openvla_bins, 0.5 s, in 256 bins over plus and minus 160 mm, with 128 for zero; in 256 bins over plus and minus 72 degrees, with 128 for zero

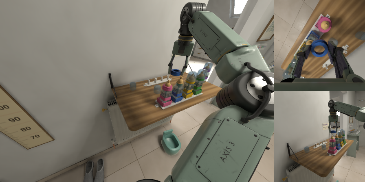R 222 -114 514, -1 80 60, -89 -28 36, 54. Base. Camera 406, 0 -82 -57

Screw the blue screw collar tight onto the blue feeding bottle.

153 154 140 124 112 117 109 128 128 128
